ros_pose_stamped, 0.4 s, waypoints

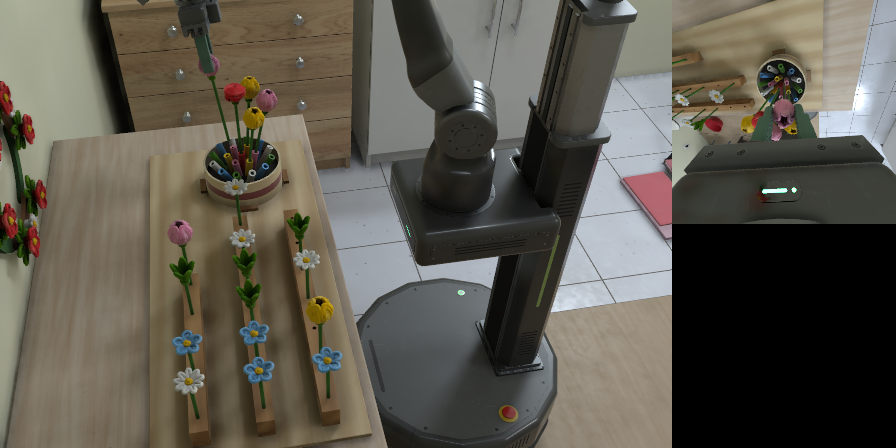R 535 -168 271, -12 21 -97, -9 -98 -20, 29. Base. Camera 505 1096 1030, -12 -71 -69, -98 17 0
pose: {position: {x: 0.5345, y: -0.1676, z: 0.2710}, orientation: {x: -0.992, y: 0.041, z: 0.065, w: 0.103}}
gripper: {position: 0.0293}
base: {forward: 0.0000, left: 0.0000, turn_left: 0.000}

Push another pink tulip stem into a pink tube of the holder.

pose: {position: {x: 0.5285, y: -0.1728, z: 0.2642}, orientation: {x: -0.992, y: 0.041, z: 0.066, w: 0.100}}
gripper: {position: 0.0264}
